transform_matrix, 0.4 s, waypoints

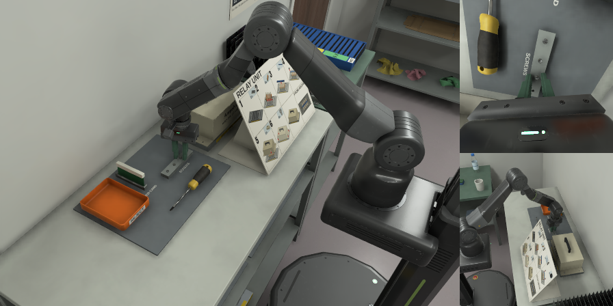R 651 125 34, -3 6 -100, 95 31 -1, 19. Base. Camera 74 901 934, 34 -66 -68, -87 -50 5
matrix: -0.310 0.950 -0.029 0.651 0.948 0.312 0.064 0.125 0.070 -0.008 -0.998 0.034; gripper: 0.019
base: 0.000 0.000 0.000

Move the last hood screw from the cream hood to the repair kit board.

matrix: -0.088 0.996 -0.010 0.645 0.994 0.089 0.062 0.011 0.062 -0.005 -0.998 0.142
